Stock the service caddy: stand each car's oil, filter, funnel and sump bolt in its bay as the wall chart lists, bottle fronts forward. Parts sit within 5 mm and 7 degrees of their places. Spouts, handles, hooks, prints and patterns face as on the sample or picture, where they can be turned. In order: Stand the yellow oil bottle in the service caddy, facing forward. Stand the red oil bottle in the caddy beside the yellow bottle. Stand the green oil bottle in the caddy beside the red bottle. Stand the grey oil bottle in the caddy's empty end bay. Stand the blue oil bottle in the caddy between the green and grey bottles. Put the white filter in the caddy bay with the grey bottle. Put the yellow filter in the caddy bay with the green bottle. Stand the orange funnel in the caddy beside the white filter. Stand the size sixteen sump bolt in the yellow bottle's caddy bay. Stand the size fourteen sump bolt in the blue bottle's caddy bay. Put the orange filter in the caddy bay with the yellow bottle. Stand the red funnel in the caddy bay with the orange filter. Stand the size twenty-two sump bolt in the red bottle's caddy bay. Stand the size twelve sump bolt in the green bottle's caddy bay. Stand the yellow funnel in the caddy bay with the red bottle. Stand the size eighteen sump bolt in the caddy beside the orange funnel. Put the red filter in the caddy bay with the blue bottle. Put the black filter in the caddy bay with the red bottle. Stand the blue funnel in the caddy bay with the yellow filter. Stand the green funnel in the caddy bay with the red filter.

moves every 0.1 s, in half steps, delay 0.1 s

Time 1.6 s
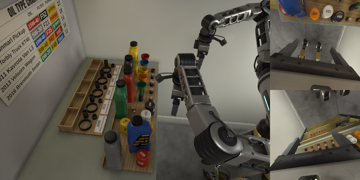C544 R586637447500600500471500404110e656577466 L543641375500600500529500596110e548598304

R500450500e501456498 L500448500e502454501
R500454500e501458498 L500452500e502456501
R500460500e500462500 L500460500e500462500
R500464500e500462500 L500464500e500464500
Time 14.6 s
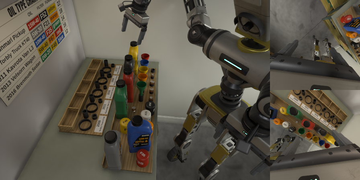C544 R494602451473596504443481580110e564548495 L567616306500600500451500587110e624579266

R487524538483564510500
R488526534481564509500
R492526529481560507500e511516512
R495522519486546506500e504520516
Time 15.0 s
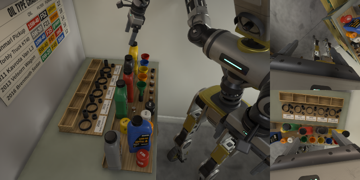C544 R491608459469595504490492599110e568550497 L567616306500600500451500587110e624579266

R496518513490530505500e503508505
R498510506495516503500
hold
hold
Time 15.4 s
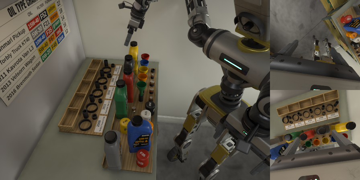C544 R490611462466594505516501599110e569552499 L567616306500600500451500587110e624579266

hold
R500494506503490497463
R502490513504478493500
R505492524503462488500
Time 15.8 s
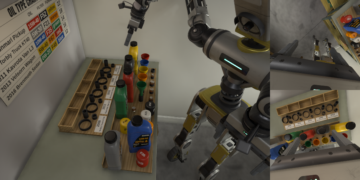C544 R490611463467594505513499599105e569553499 L567616306500600500451500587110e624579266

R508496538504448485500
R508502546505440483500
R509510550504436485500
R508516552502434486500
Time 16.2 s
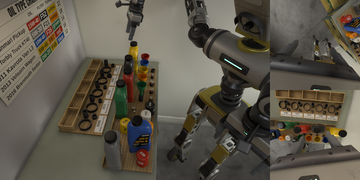C544 R492610472479598496470497595073e570560503 L567616306500600500451500587110e625579266

R510518551499432487500
R509520550497432489500
R509522548497432489500
R509524548495432490500
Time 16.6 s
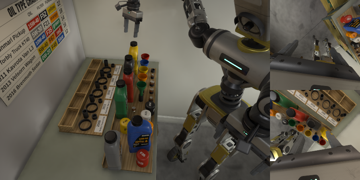C544 R494614482491599488432503573073e569566505 L567616306500600500451500587110e625579266

R509524548491434493500
R509524548489434495500
R509526548487434496500
R508528546482434497500
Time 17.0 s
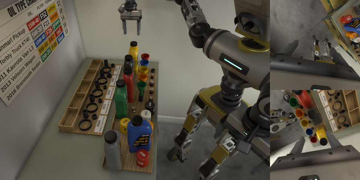C544 R496619493505598480405511530073e565571507 L567616306500600500451500587110e625579266

R508528546482434497500
R508528544480436498500
R509530542477436502500
R507534540474436503500e462516493
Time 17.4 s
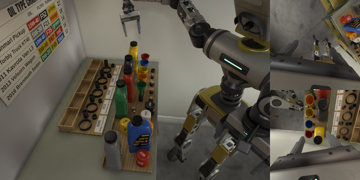C544 R498625503520594472403514479073e559577507 L567616306500600500451500587110e625579266

R507536535474440503500
R507534527479450502500
R505526518482462503500
R502514509489480501500
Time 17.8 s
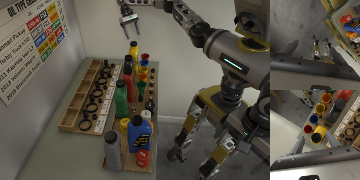C544 R500634511533588464424503436073e549582505 L567616306500600500451500587110e625579266

R499504502
hold
hold
R501508498
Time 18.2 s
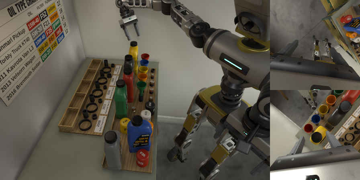C544 R500635511535586464427500431073e548583505 L567616306500600500451500587110e625579266

R501518498
R500530500
R500538500
R500542500
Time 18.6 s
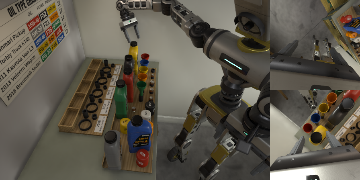C544 R500640511535586464427500432073e548583505 L567616306500600500451500587110e624579266

R500540500
R500528500
R500516500
R500508500
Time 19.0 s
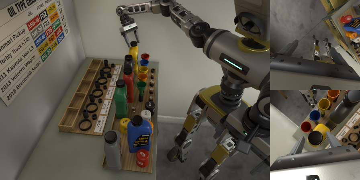C544 R500647511535586464427500432073e547585505 L567616306500600500451500587110e624579266

hold
hold
hold
R500500500500500500460
R500500500500500500460
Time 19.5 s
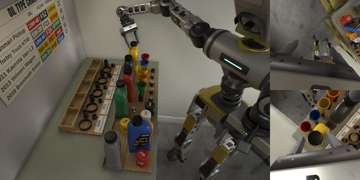C544 R500648511535587464427500432062e546585505 L567616306500600500451500587110e624579266

R500500500500500500460
R500500500500500500490
R500496500500500500490
R500486500500500500490
R498470499499504502500
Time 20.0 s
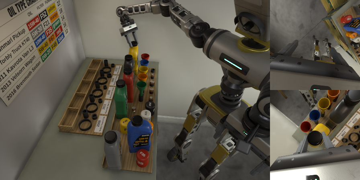C544 R500648511535586464427500432046e546585505 L567616306500600500451500587110e624579266

R493452494499512502500
R486444490498524501500
R479448488498532499500
R474458488498536499500
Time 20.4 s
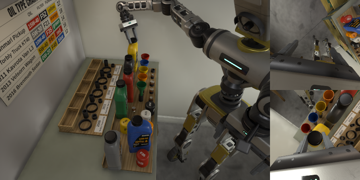C544 R498640510531587461421500439046e548583505 L567616306500600500451500587110e624579266

R472466490499536502500
R470470489499538502500
R468474489498538499500
R467476491498538499500
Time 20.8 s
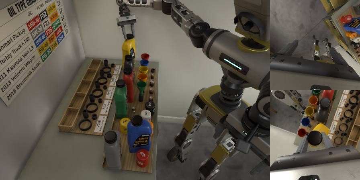C544 R491632507517587453406500467046e548582505 L567616306500600500451500587110e624579266

R467480493499538502500
R468480495499536502500
R468480497498536499500
R465484498498538499500
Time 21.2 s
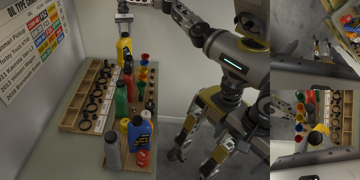C544 R485629506504587450400500492046e549582505 L567616306500600500451500587110e624579266

R465486498499538502500
R466484501499538502500e508504502
R466484503500538500500
R463486504499536502500
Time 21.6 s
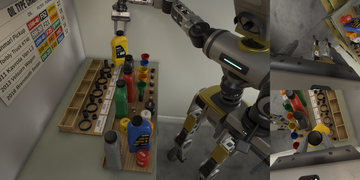C544 R477626506489587451402500521046e549582505 L567616306500600500451500587110e624579266

R463488504499536502500
R465488505498538501500
R465488507498538501500
R464490509500536500500
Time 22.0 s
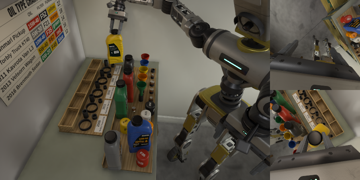C544 R468625507476587456413500548046e549582505 L567616306500600500451500587110e624579266

R465492507500536500500
R467492507499538502500
R466490509499538502500
R468492510499538502500
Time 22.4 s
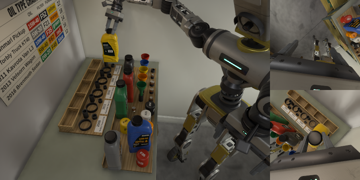C544 R459624509463587467433500574046e548581505 L567616306500600500451500587110e624579266

R467496507499536502500
R467494507499536502500
R469494508499538502500
R469496508499538502500
